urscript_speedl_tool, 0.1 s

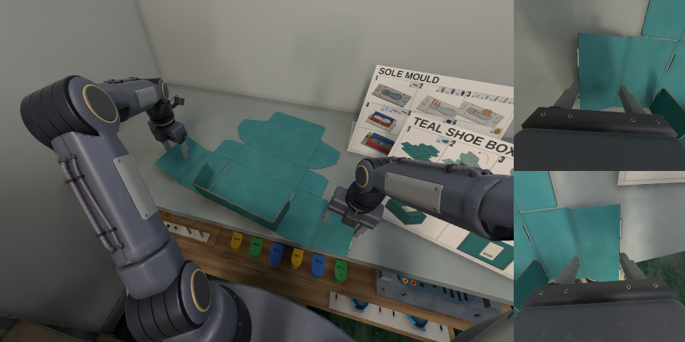R 228 573 284, -4 100 2, 87 5 -48, 76. L -276 572 560, 4 100 -2, 88 -5 -48, 76. Base. Head 23 50. Camera 630, 0 77 64, 100 0 0

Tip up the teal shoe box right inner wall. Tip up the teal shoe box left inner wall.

speedl(in_tool([0.002, -0.090, -0.099, 0.00, 0.00, 0.00]), a=5) # right
rq_move(83) # right
speedl(in_tool([0.000, 0.092, -0.095, 0.00, 0.00, 0.00]), a=5) # left
rq_move(83) # left
set_base([0.000, 0.000, 0.00])
set_head([0.00, 0.00])
